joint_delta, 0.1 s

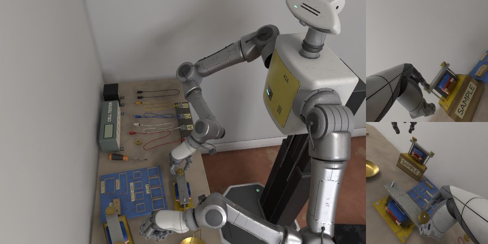R joints 56 25 -91 115 13 -85 95, 508 68 117, 5 1 -100, 97 26 5, 22, tips 14 24 134, 17 77 135, 7 47 80, -11 43 71. L joints 6 42 -15 117 4 -47 29, 643 376 223, 53 12 -84, -84 20 -50, 25, tips 14 -22 134, 17 -78 135, 6 -47 80, -11 -43 71. Torso joints 916. Base. Camera 591 752 1109, -10 -70 -71, -99 14 0

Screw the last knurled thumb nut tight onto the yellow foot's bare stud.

R500500500500500500500499t500500500i500500500m500500500r500500500 L500500500500500500500499t500500500i500500500m501500500r500500501 B500500500
